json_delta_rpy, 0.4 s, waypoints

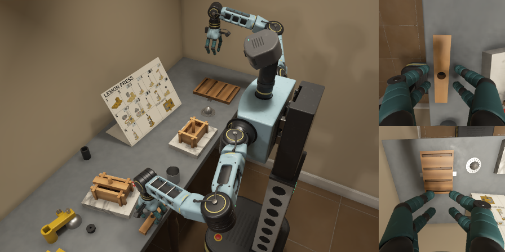R 463 -428 285, 0 0 -100, 2 100 0, 26, tips 18 -21 131, 19 21 130, -19 21 131, -19 -20 131. L 299 463 29, 0 0 -100, 100 1 0, 45, tips 19 30 131, 19 -31 131, -19 -30 131, -19 30 131. Base. Camera -170 977 1113, 37 -65 -67, -88 -48 -1

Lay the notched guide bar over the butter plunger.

{"right": {"position": {"x": -0.2, "y": -0.3, "z": 0.0}, "thumb": {"thumb_x": 0.0, "thumb_y": 0.8, "thumb_z": 0.1}, "index": {"index_x": 0.0, "index_y": -0.1, "index_z": -0.1}, "middle": {"middle_x": 0.0, "middle_y": -0.1, "middle_z": 0.0}, "ring": {"ring_x": 0.0, "ring_y": -0.7, "ring_z": -0.1}}, "left": {"position": {"x": 0.0, "y": -0.2, "z": -10.5}, "rotation": {"roll": 0.1, "pitch": -0.3, "yaw": 0.2}, "thumb": {"thumb_x": 0.0, "thumb_y": 1.1, "thumb_z": -0.2}, "index": {"index_x": 0.0, "index_y": 0.3, "index_z": 0.0}, "middle": {"middle_x": 0.0, "middle_y": 0.0, "middle_z": -0.1}, "ring": {"ring_x": 0.0, "ring_y": 0.0, "ring_z": -0.5}}}
